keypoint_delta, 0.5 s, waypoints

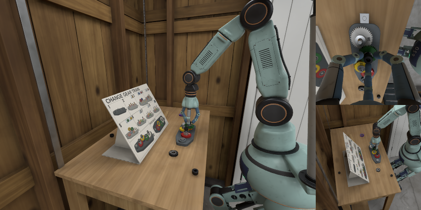R 175 338 783, 0 100 0, 66 0 -75, 28, tips 0 -22 147, 19 11 147, -20 11 147. Base. Camera 404, -1 29 96, 100 2 0

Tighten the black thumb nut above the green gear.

R500500500509500490491500510t500507500i494496500m507497499 B500500500
